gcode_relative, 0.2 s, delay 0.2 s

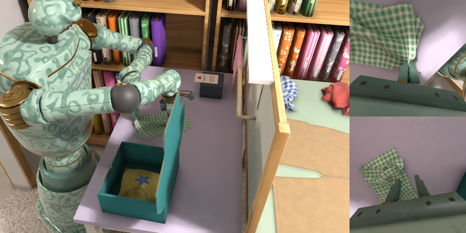R 502 83 65, 9 2 -100, 32 -95 1, 37. L 324 127 22, 6 -5 -100, -93 -38 -3, 4. Base. Camera 663 -865 944, -12 74 -66, 99 16 0

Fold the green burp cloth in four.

T1 G91 G1 X-12.0 Y-4.7 Z0.1 A0.2 B0.8 C-7.6 S37.0
T2 G91 G1 X0.0 Y0.0 Z0.0 A0.0 B0.0 C0.0 S1.1
